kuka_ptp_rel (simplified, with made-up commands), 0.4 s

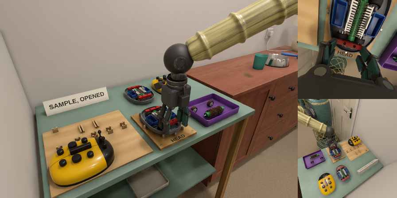R joints 149 37 28 117 -53 -60 58, 645 -239 858, 1 0 -100, -22 -97 0, 67. Torso joints 410. Camera 336 172 1244, 63 -60 -49, -69 -72 -1

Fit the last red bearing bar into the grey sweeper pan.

PTP_REL {A1 0.20, A2 0.29, A3 -0.32, A4 0.14, A5 -0.15, A6 0.02, A7 -0.20}
GRIP(55.9)
